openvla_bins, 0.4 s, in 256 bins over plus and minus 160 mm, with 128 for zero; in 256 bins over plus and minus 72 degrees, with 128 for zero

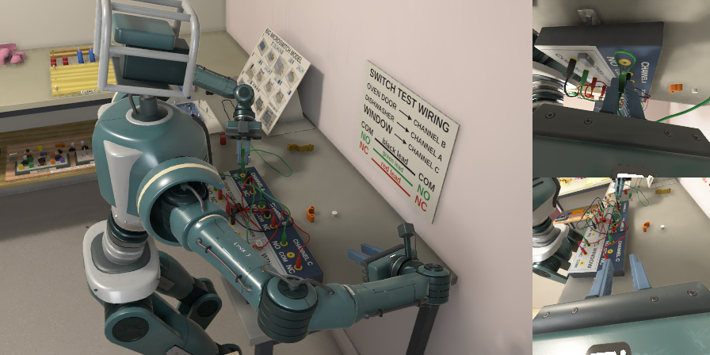R 204 163 1111, -49 -16 86, 86 -27 44, 27. L -71 -51 1554, -2 98 -19, 100 2 2, 11. Base. Camera 1750, 3 -82 -57

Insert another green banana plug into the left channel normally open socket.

128 128 128 128 128 128 63 128 133 131 128 128 128 1 128 128 128
